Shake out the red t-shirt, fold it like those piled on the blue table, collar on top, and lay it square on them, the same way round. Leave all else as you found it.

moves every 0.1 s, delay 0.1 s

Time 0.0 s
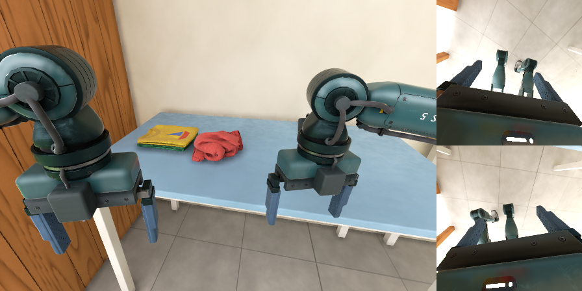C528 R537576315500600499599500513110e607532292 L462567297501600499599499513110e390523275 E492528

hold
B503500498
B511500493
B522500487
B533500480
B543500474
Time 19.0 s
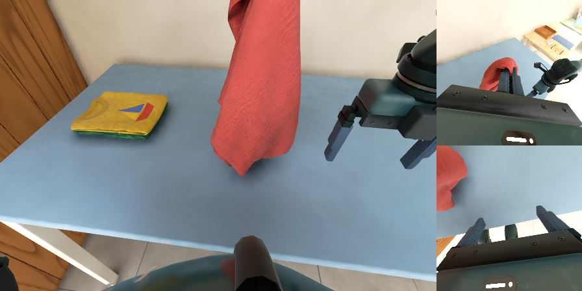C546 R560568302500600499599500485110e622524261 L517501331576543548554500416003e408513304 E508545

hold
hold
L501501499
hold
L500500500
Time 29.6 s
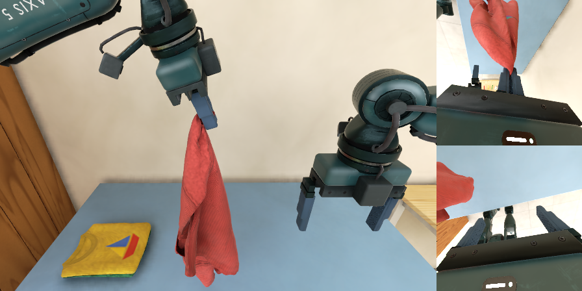C529 R549576309500600499600500499110e616531277 L498536329532591527496473596003e413516296 E500528

hold
hold
hold
hold
hold
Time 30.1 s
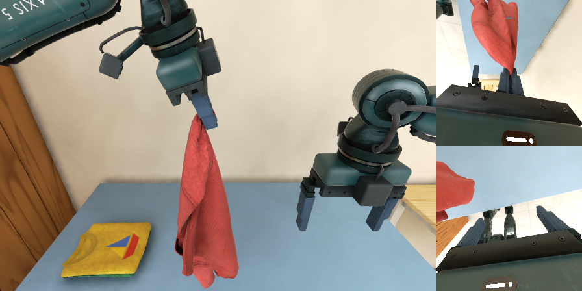C529 R549576309500600499600500499110e616531277 L498536329532591527496473596003e413516296 E500528

L500499500498492498500
L500498500495485496500
L500498499494483495500
L500498499494483494500
L500498500494483494500
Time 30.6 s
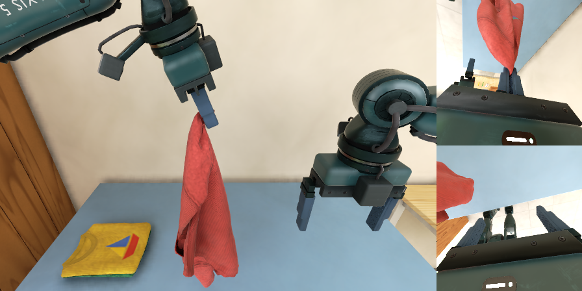C529 R549576309500600499600500499110e616531277 L498535329532591527474481595003e413515295 E500528

L500498500494483495500
L500498500494483495500
L500498500494483495500
L500498500494483495500
L500498500494483495500
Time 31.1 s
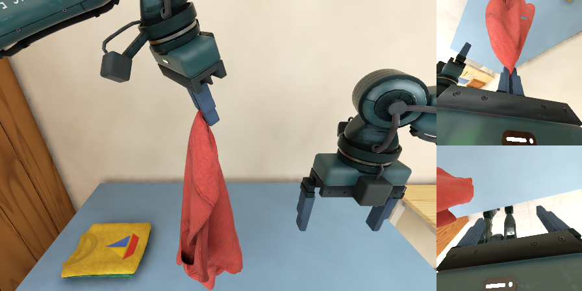C529 R549576309500600499600500499110e616531277 L498534329532591527440497580003e413513294 E500528

L500498500495483495500
L500498500495483495500
L500498500494483494500
L500498500494483494500
L499498500494483495500
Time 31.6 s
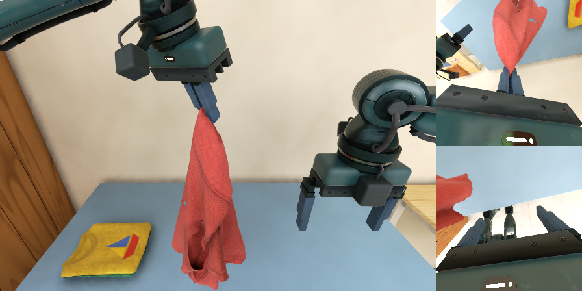C529 R549576309500600499600500499110e616531277 L498533329532591527420511559003e413512293 E500528

L500497500494483495500e500494496
L500497499494483495500
L500498499494483495500
L500498500494483495500
L500498500494483495500
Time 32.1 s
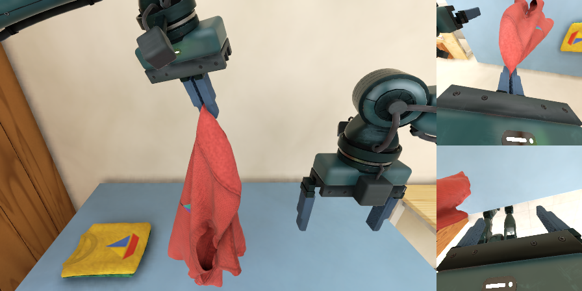C529 R549576309500600499600500499110e616531277 L498532329532591527406526525003e413509292 E500528

L500498500494483495500
L500498500494483494500
L500498500494483494500
L500498500495485495500
L500499500497491497500
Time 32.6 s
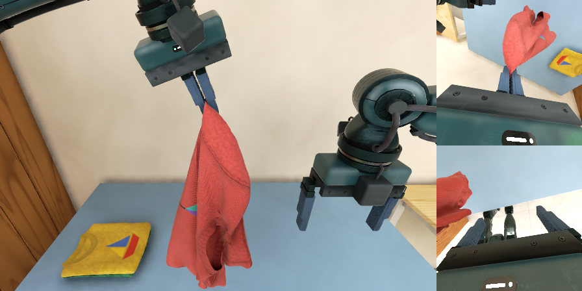C529 R549576309500600499600500499110e616531276 L498531329533591527407536491003e413507291 E500528

hold
L500500500500499500500
hold
hold
hold
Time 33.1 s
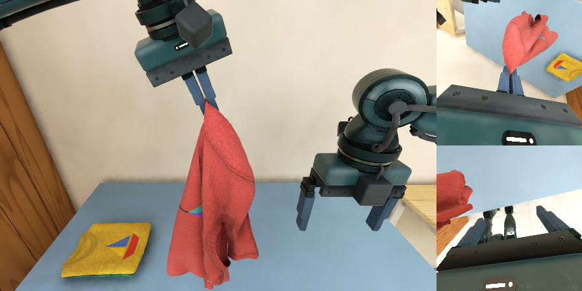C529 R549576309500600499600500499110e616531277 L498531329532591527408537488003e413507291 E500528

hold
hold
hold
hold
hold
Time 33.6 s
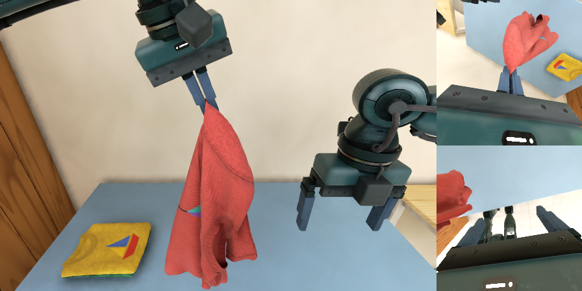C529 R549576309500600499600500499110e616531277 L498531329532591527408536488003e413507291 E500528

hold
hold
hold
hold
hold
R500500500499501501496
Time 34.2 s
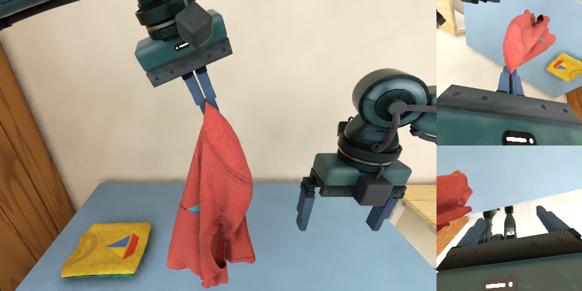C529 R549576309500600499600500499110e616531277 L498531329532591527408536488003e413507291 E500528

R498498501496504504500
R496496502492508508495
R496496502490510510500
R496496502490511511496
R496496502490511511500
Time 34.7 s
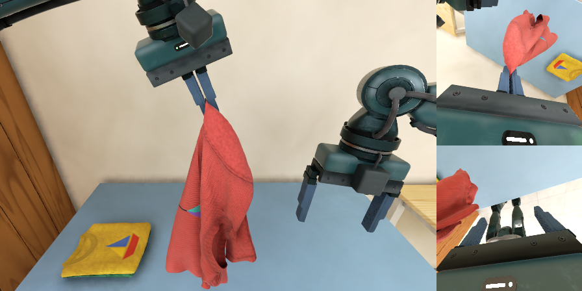C529 R548574309487598488598511486098e616533276 L498531329532591527408537488003e413507290 E500528

R495495502490510510495
R495495502490510510500
R495496501490511510496
R496496501490511510500
R496496502490510510496
